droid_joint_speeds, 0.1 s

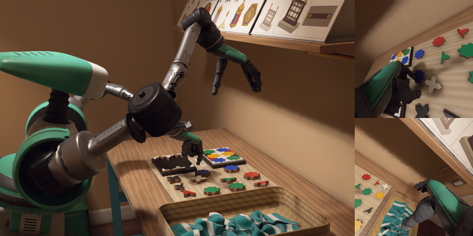R joints 134 24 -76 74 -99 99 -132, 585 -76 388, 0 0 -100, 100 0 0, 96, tips 15 -12 123, 21 106 124, 4 106 125, -13 107 122, -28 104 102. L joints -33 122 43 122 64 -71 95, 532 266 70, 0 0 -100, -87 -49 -1, 20, tips 15 -22 124, 15 -72 126, 7 -43 75, -10 -40 66, -22 -39 60. Torso joints 153. Base. Camera 148 -1398 636, 19 95 -23, 98 -21 -6

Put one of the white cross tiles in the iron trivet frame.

[0.00, 0.00, 0.00, 0.00, 0.00, 0.00, 0.00, 0.00, 0.000, 0.000, 0.000, 0.000, 0.000, 0.000, 0.000, 0.000, 0.000, 0.000, 0.000, 0.000, 0.000, 0.000, 0.000, -0.21, 0.38, 0.09, -0.12, 0.00, 0.14, 0.15, 0.78, 0.000, 0.000, 0.000, 0.000, 0.000, 0.000, 0.000, 0.000, 0.000, 0.000, 0.000, 0.000, 0.000, 0.000, 0.000, 0.000, 0.000, 0.000, 0.00]
